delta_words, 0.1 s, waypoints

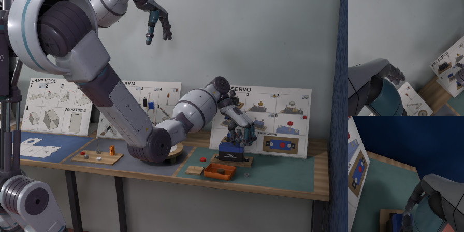R 248 623 1505, -1 100 0, 66 0 -75, 2, tips 24 41 133, 27 73 135, 9 54 85. L -73 192 1644, 0 100 0, -52 0 -85, 119, tips 21 14 152, 30 -130 154, 6 -130 154. Base. Camera 704, -1 31 95, 100 5 0

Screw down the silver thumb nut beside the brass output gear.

R down 2 tipaway 0 open 1t500499500i500501500m500500501 L right 1 down 1 B500500500
